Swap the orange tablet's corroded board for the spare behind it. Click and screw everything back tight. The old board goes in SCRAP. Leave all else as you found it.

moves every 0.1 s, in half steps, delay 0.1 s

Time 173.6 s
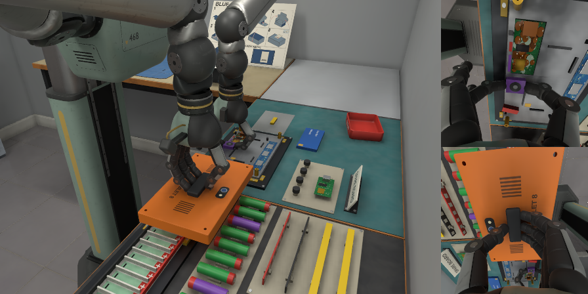C531 R490594382500600500409500542018t500481645i523517646m500517646r477517646e432499343 L506614447498600501592502460027t500525627i523422645m500480630r477422645e544509501

Lt500505501i500484491m500493500r500486492
Li500483490m500496500r500481488
Lt500504502i500485490m500499500r500487491
Li500490493m500501500r500489492
Rt500518493 Lt500503502i500494495
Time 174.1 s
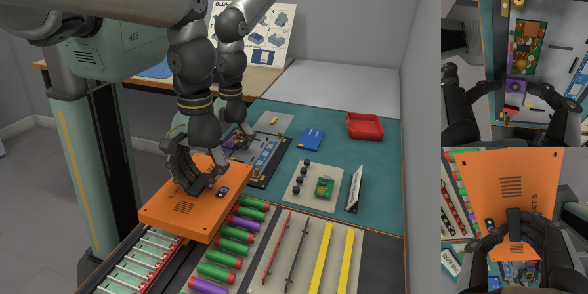C531 R490594382500600500409500542018t500481645i523517646m500517646r477517646e432499343 L506614447498600501592502460038t500529628i523403634m500473631r477403634e544509501

Lt500502502i500497497m500501500r500496497
Lt500502503i500498498
L501498503t500501503r500499499
L501484503499510502500e496484502
L503472507499524502500t500499501m500502500
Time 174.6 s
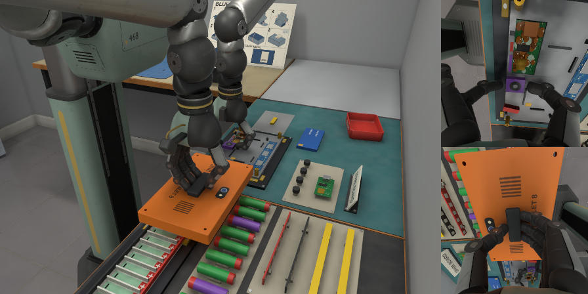C531 R490594382500600500409500542018t500481645i523517646m500517646r477517646e432499343 L506613447498600501591502459037t500529630i523398629m500474631r477398630e544509501

L509470518500550500500t500494499m500505500
L514476529502574501500m500505500
L518484534502584501500t500495499m500504500
L521490536500584500500t500496499e501472527
L521492536500584500500e501472530
